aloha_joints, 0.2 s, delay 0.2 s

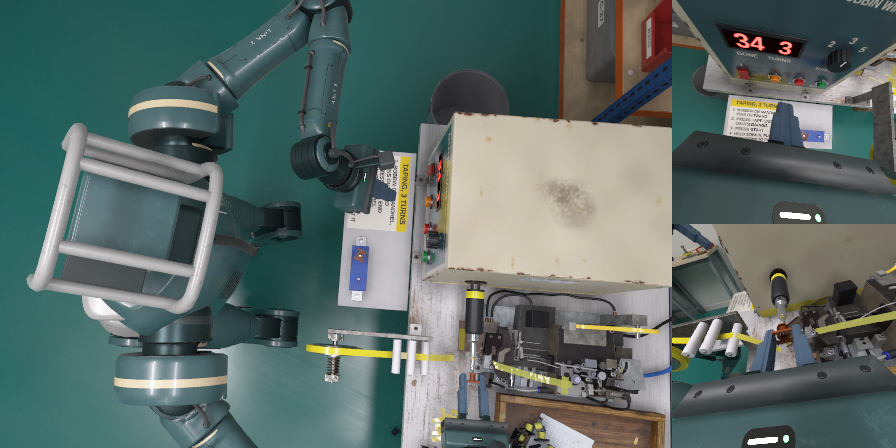R joints 66 51 -64 62 -37 78 -86, 563 -239 874, 8 94 -34, 100 -8 1, 23. L joints 93 41 -73 136 67 -96 80, 407 101 951, 61 -12 -78, -19 -98 0, 0. Torso joints 255. Base. Camera 315 -126 2012, 0 16 -99, 100 -1 0
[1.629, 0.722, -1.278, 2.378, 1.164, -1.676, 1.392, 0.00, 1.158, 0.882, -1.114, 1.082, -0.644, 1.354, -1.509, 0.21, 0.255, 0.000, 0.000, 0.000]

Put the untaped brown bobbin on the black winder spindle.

[1.628, 0.723, -1.278, 2.378, 1.164, -1.675, 1.392, 0.00, 1.147, 0.872, -1.116, 1.090, -0.648, 1.335, -1.512, 0.15, 0.255, 0.000, 0.000, 0.000]
